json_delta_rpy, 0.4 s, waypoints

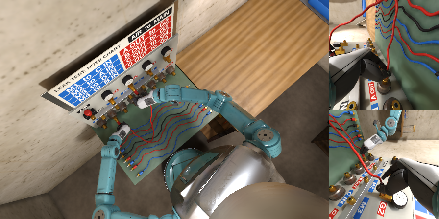R 558 0 1133, 70 -2 -71, 3 100 0, 11, tips 15 29 124, 15 65 125, 7 43 74. L 555 170 938, 67 -1 -74, 2 100 1, 0, tips 19 -40 124, 18 -57 125, 7 -44 63. Base. Camera 236 106 2104, 19 -16 -97, -64 -77 0

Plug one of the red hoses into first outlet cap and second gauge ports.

{"right": {"position": {"x": 2.5, "y": 0.1, "z": -1.5}, "rotation": {"roll": 0.0, "pitch": 0.1, "yaw": 0.0}, "thumb": {"thumb_x": 0.0, "thumb_y": 0.1, "thumb_z": 0.0}, "index": {"index_x": -0.3, "index_y": 0.3, "index_z": -0.3}, "middle": {"middle_x": -0.1, "middle_y": 0.1, "middle_z": 0.2}}, "left": {"position": {"x": -2.5, "y": -3.7, "z": -0.6}, "rotation": {"roll": -0.3, "pitch": -1.6, "yaw": 0.9}, "thumb": {"thumb_x": 1.2, "thumb_y": -31.8, "thumb_z": -16.9}, "index": {"index_x": 4.5, "index_y": 32.9, "index_z": -18.9}, "middle": {"middle_x": 0.0, "middle_y": -0.1, "middle_z": 0.0}}, "base": {"forward": 0.2, "left": 0.0, "turn_left": 0.0}}
